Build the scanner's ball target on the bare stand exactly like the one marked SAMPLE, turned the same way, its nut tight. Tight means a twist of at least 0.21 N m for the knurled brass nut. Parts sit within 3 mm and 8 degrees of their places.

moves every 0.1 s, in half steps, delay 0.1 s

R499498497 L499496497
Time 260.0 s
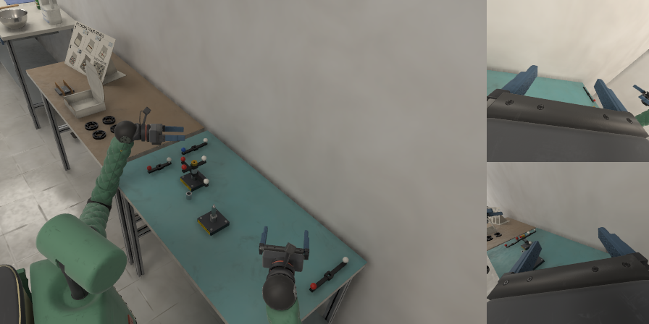C541 R549722433516507598598488484110e561829326 L457724550598507516517466407110e355834545

R499496497 L499494496
R499488496e497496501 L499488496e501494498
R499480496e497488501 L499480496e501486498
R499472496e497480501 L497470497e501476498
R499466497e497472501 L497464497e501468498
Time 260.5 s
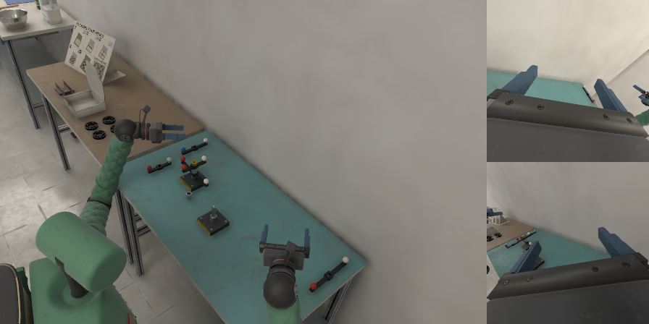C541 R549719433516507598598489484110e562827326 L458721550598507516517466408110e355832546

R499456497e497462501 L499454497e500460500
R499448496e499456504 L499448496e499454502
R499440496e502450507 L499440496e500444506
R499444497e503452505 L499444496e499448504
R497452497e499460502 L499452497e500456500
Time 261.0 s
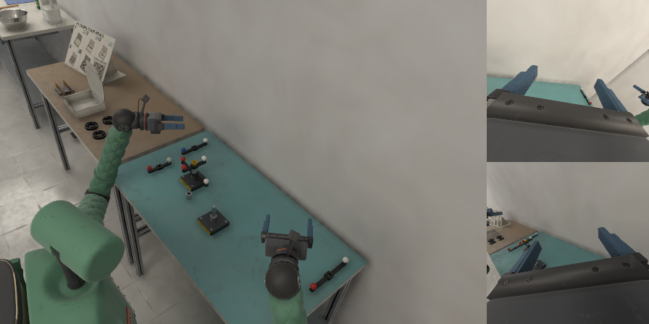C541 R549706433516507598598489484110e562813326 L457708550598507516517466408110e354818547

R499454496e497462501 L499454497e501460498
R499450496e499458504 L499448497e502454501
R499454496e497460503 L497452495e500456500
R497454497e499460504 L497452495e500456500
R499454497e497462501 L499454496e501460498
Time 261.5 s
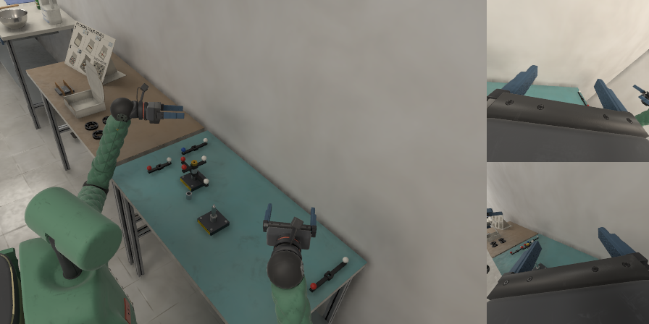C541 R549696433516507598598489484110e562804326 L457698550598507516517466408110e354809547

R499450496e497458503 L499450497e501456498
R499452496e497460501 L499450497e501456498
R497452495e497460501 L499452496e501456498
R499452497e497458501 L499450496e500456500
R499450496e499458504 L497450495e500454500
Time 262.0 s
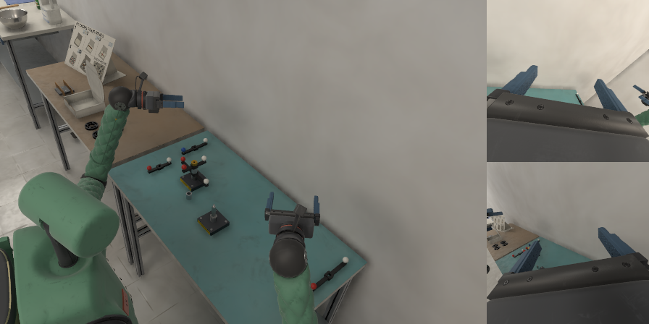C541 R549684433516507598598489484110e562792326 L458686550598507516517466408110e354798547

R499452496e497460503 L497452497e500456500
R497454495e497460503 L499452496e500458500
R499456497e497462501 L499454496e503460499
R499454497e497462503 L499454496e500458500
R499454496e497460503 L499452497e500458500
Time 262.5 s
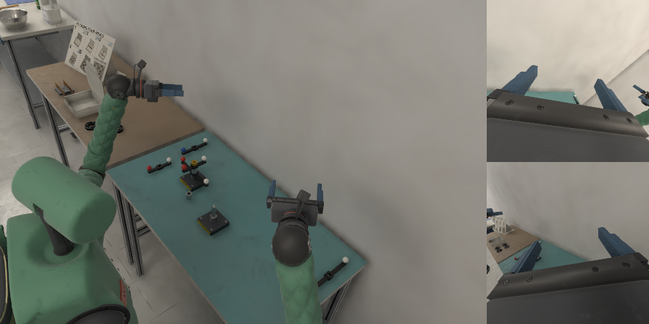C541 R549673433516507598598489484110e562780326 L457674550598507516517466408110e354786547

R497452495e497460503 L499450497e500456500
R497452495e497460503 L497452495e500458500
R499452496e497460503 L497452495e501458498
R499450496e497458503 L497450495e500456500
R499452496e497458503 L499450496e500456500
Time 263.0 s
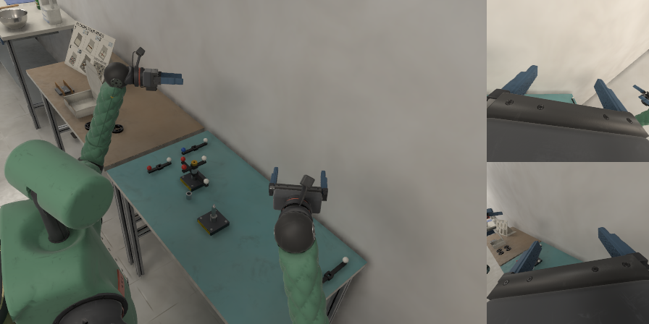C541 R549661433516507598598489484110e562769326 L457663550598507516517466408110e354775547

R499454496e497460503 L499454496e500458500
R499454497e497460503 L499452497e500458500
R499456497e496464501 L499456497e501462496
R497460495e492468500 L499460496e502466492
R497472495e492478498 L497472495e502478492
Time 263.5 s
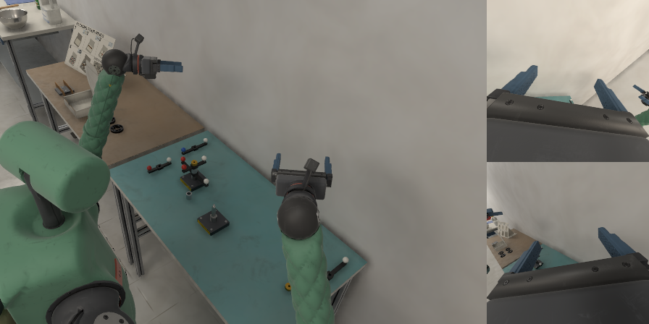C541 R549650433516507598598489484110e562758326 L458652550598507516517466408110e354763546

R499480496e496486501 L497478495e501484496
R499490496
hold
hold
hold
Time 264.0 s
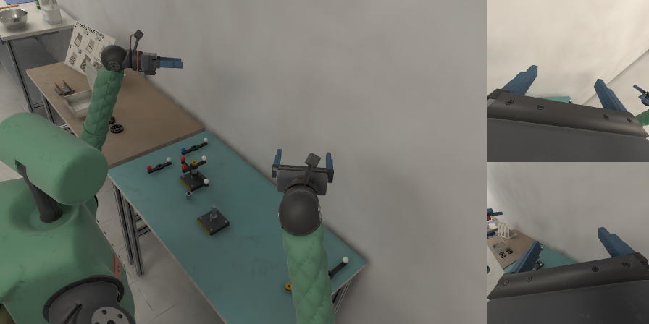C541 R549647433516507598598489484110e561754325 L457649550598507516517466408110e355760545

hold
hold
B497496507
B490486522
B483475540
B478466554
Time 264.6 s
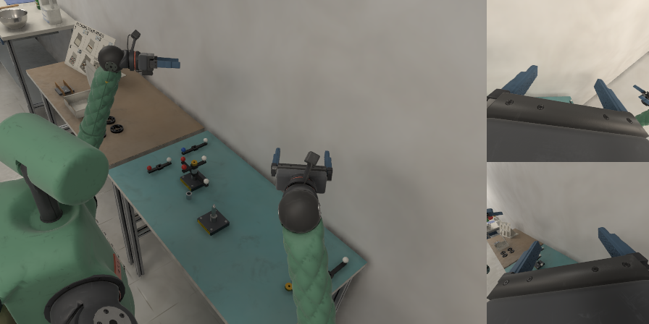C541 R548647436514508599599489487110e562754327 L453650550598507518520466408110e349760541

B474460564
B473458567
B475461563
B478467553
B484476538
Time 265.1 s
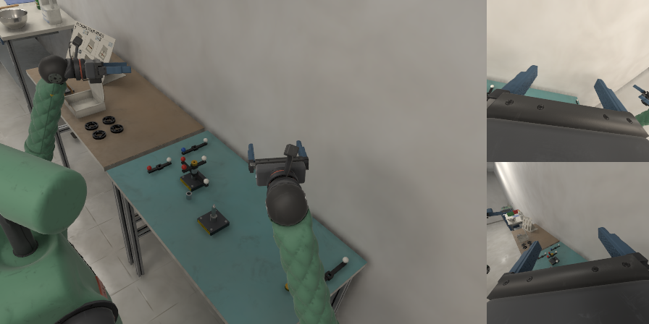C541 R529646439493507600599488508110e567754339 L413648532592507538538467414110e315759505

B492489519
hold
hold
hold
hold
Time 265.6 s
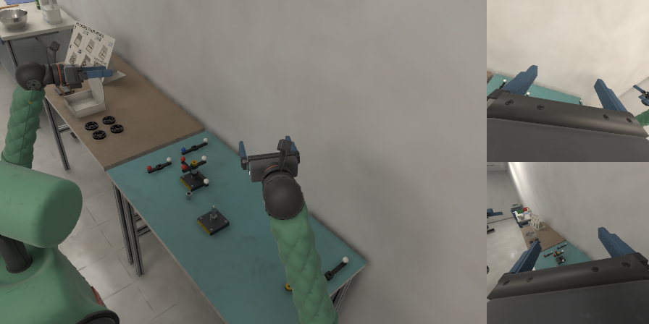C541 R524647444486508599598489515110e568754345 L402649528589507545545466417110e305760491

hold
hold
hold
hold
hold
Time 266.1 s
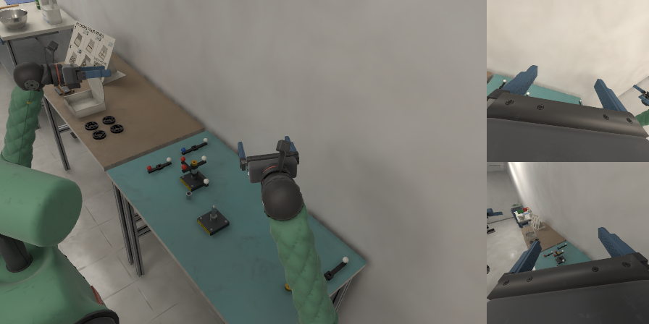C541 R524647442486507599598489515110e568754344 L401648526589507545544466417110e305759491

hold
L526512498499500504460
L555528498498500508460
L583542503497500510460
L598552508496500511460
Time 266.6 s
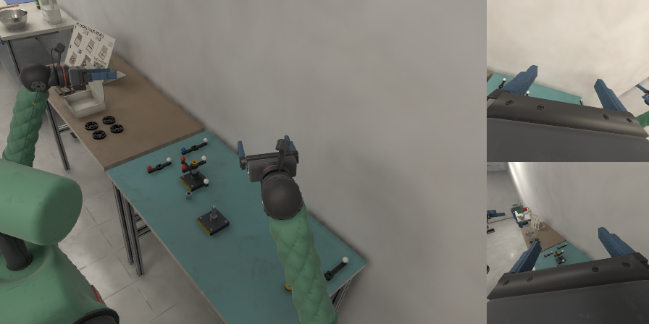C541 R524647443486507599598488515110e568754344 L407652528589510545545466417107e304758492

L610560511496500513471
L612564510495498515500
L615564509497498516500
L613564506498500514500
L614564504496500513500
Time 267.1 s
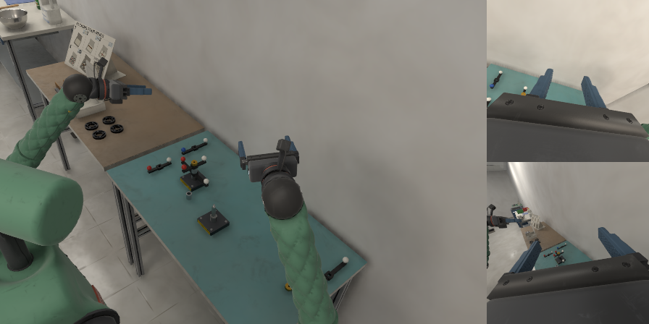C541 R524647443486507599598489515110e568754344 L434668531587522545550469419056e304749498

L617566501495500515500e573486548
L615564501495500515500
L614566498495500515500
L613566494495500515500
L612564489495500515500
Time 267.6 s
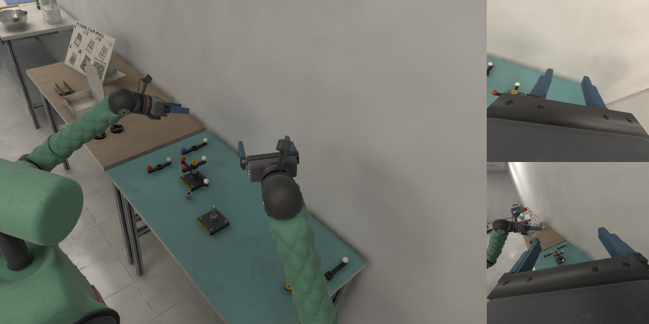C541 R524647443486507599598489515110e568753344 L464686533583535544554472420056e321746509

L611564487495500515500
L612566485495500515500
L611568480495500515500
L608566475495500515500
L610568472495500515500
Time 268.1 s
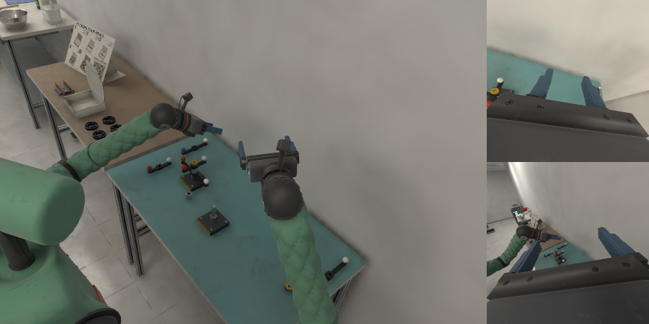C541 R524647443486507599598489515110e568753344 L493704531577548542557476422056e351753513

L608566469495500515500
L608568465495500515500
L605570460495500515500
L600568456495500515500
L600568450495500517500
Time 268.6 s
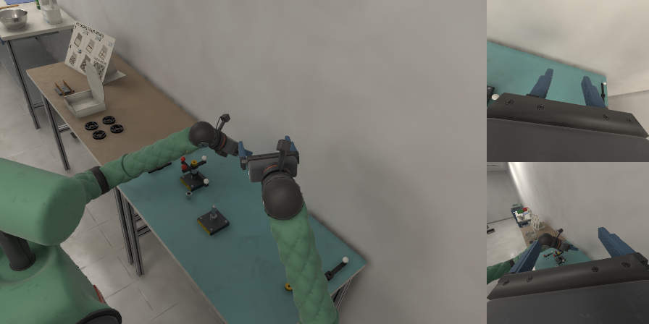C541 R524647443486507599598489515110e568753345 L521722523570560540560481423056e378759510

L598566447495500515500
L595566444495500515500
L593568439495500515500
L592568435495500515500
L588568433495500515500
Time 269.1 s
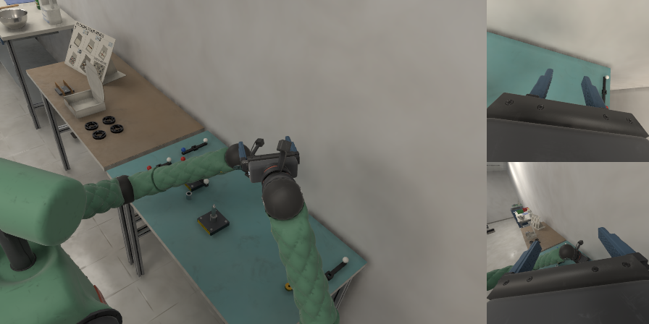C541 R524647443486507599598489515110e568753344 L547741510560571536563486423056e404762503

L587564431493500515500
L585564430493500515500e588478473
L582566425495500515500e586466479
L580564427496500513500e585454483
L580564420493502515500e591468464
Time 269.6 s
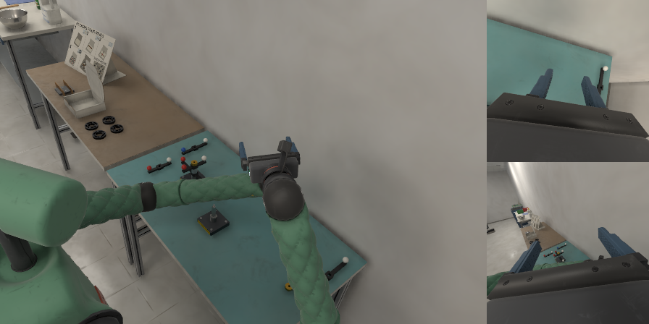C541 R525647442486507599598489515110e568753345 L570759492549581533564492424056e426759495

L577562422493502515500e592460462
L576564417493500515500e595466450
L575560421496500513500
L574562418496502513500
L569562421494500513500
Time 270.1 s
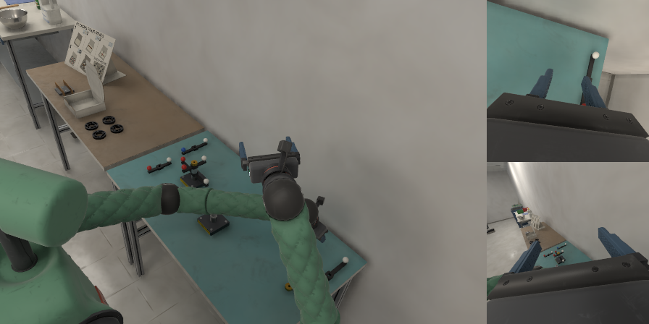C541 R525647442486507599598489515110e568753345 L591777471538588529565497424056e449751485

L561564427494500511500e584474426
L545560445498500508500e567474441
L530552463498500506500e547486450
L515542480
L504526495
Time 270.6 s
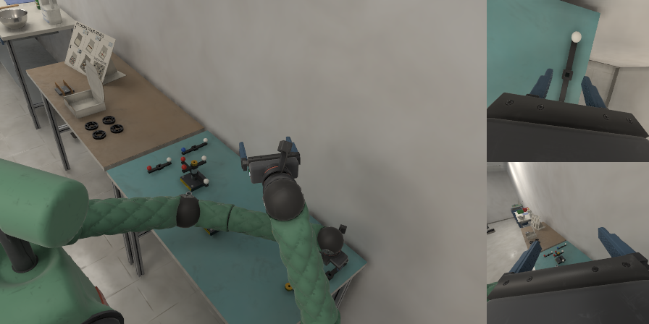C541 R525647442486507599598489515110e568753345 L606794455529592526565501424056e465748469

hold
L496500501
hold
hold
hold
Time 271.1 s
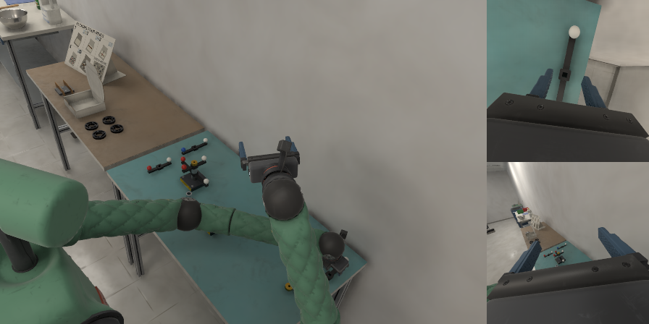C541 R525647442486507599598489515110e568753345 L607797454529592525565501424056e466749467

hold
hold
L494494500
hold
hold
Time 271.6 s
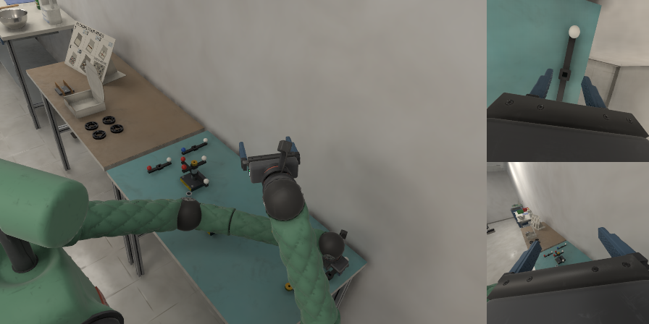C541 R525647442486507599598489515110e568753345 L606797454529592525565500424056e466749468

hold
L496508499
L496524501
L495538503
L495544503498502499500
L494542500
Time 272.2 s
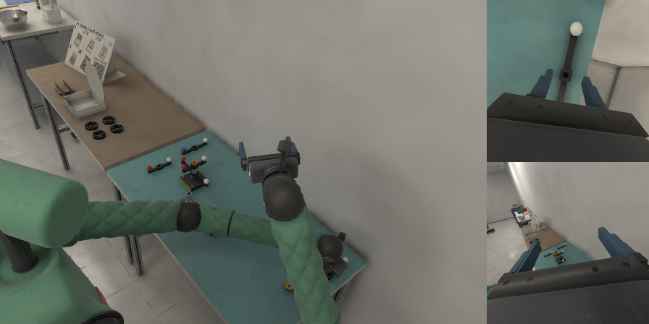C541 R525647442486507599598489515110e568753345 L606802455529592525565500424056e466751467

L495536503
L496524501
L496512499
L496504499
L497500501
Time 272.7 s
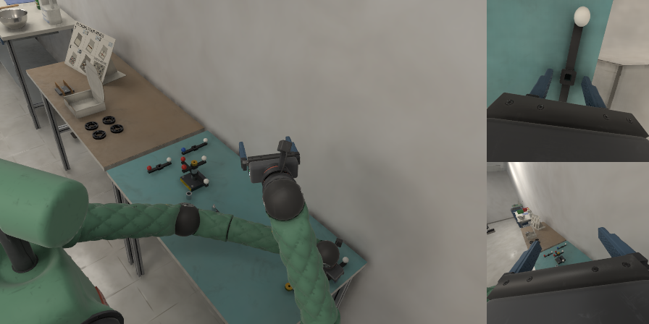C541 R525647442486507599598489515110e568753345 L606811455529593524564500423056e465754465

hold
hold
L496496499500500500460
L496496499500500500460
L496496499500500500460
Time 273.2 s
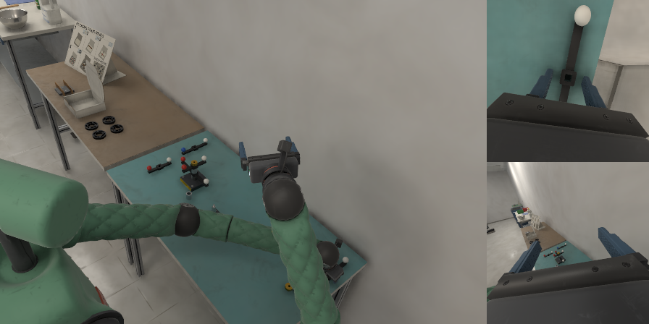C541 R525647442486507599598489515110e569753345 L606811455529592524564500423055e465754465

L496496501500500500467
hold
hold
L498496499
hold
hold
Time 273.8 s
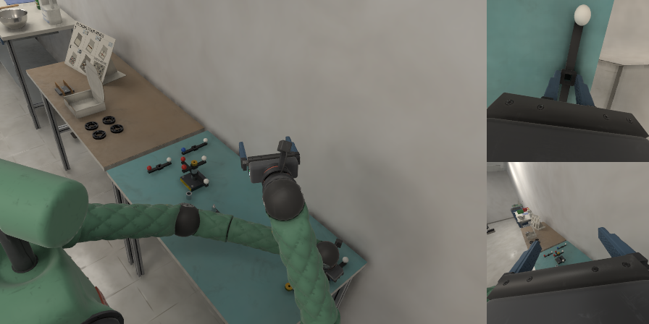C541 R525647442486507599598489515110e568753345 L606811455529593524564500423027e465754465

hold
L494472500
L491448503500502500500
L476430511499508502500
L456426520499516504500
L430430535498526506500
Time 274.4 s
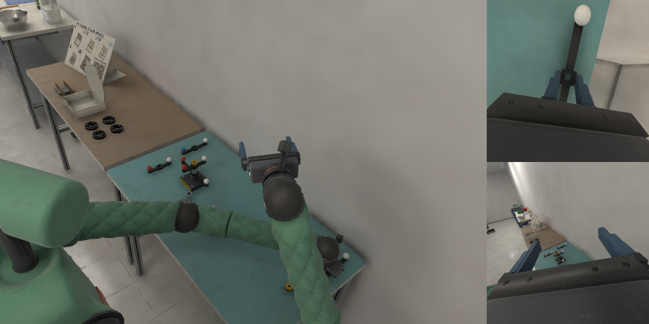C541 R525647442486507599598489515110e569753345 L604804456529593524563500422027e463752469

L408440545498534508500e435494574
L393450554497540510500e416498580
L386454556497544510500
L383458558497544510500
L381458559498546508500
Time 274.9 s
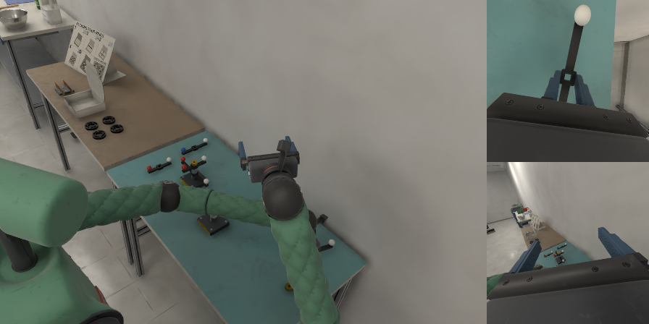C541 R524647442486507599598489515110e568753345 L582790467529595514537502407027e443749490

L381462557496546505500
L381464559496546505500
L381468559495546503500
L381470559495546503500
L380474561496546501500
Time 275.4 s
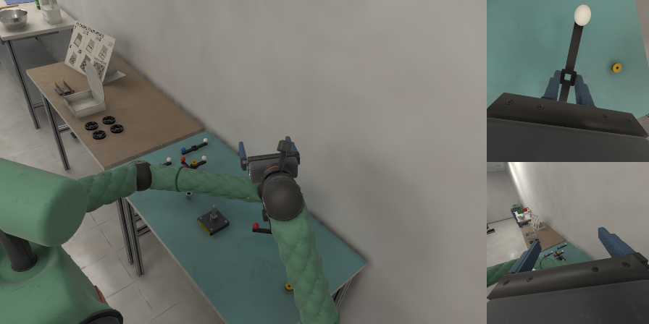C541 R525647442486507599598489515110e568753345 L552781482528596500497501400027e414745510

L378476562496548499500
L379482558495548496500
L381486559495546496500e388490521
L376490562495548496500
L378490560495546494500
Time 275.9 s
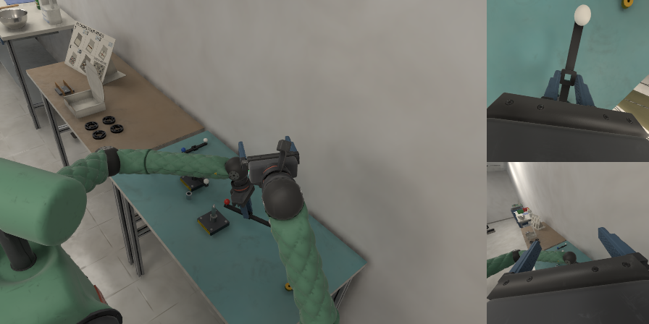C541 R524647443486507599598489515110e568753345 L522776497527595486458498409027e383740520

L383496558496544492500
L393500552496542492500
L414506540496534492500
L436510530497524495500
L466512514499514497500
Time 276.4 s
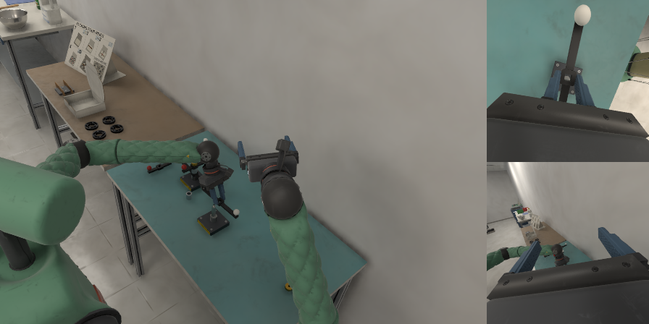C541 R524647443486507599598488515110e568753344 L495776512525593473428499431027e355735522

L486510506
hold
L499498497
hold
hold
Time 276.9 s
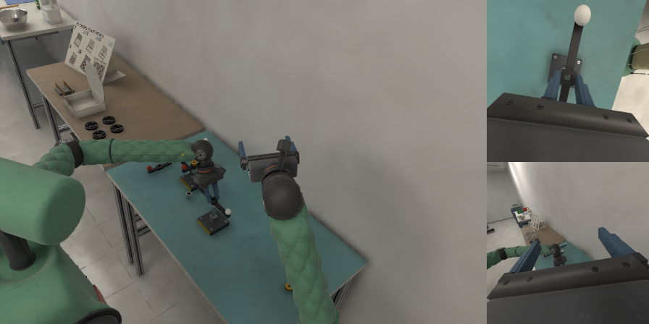C541 R524647443486507599598489515110e568753344 L490779514524593471423500436027e350735521

hold
hold
L502496494
L504496493
hold
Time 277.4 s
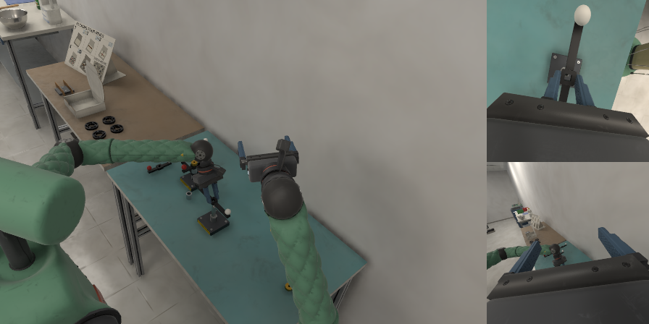C541 R524647443486507599598489515110e568753344 L490779514524593471423500436027e350735521

hold
hold
L501502496
L501510496
L501520496
L501524496
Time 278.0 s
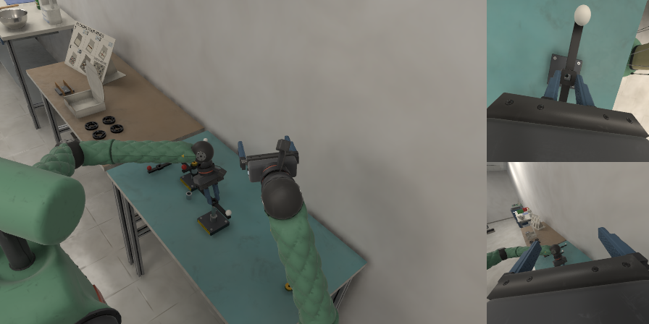C541 R524647443486507599598489515110e568753344 L491780513524593471423500436027e351736521

L501528496
L501530498
L499536497
L499544496
L501542498
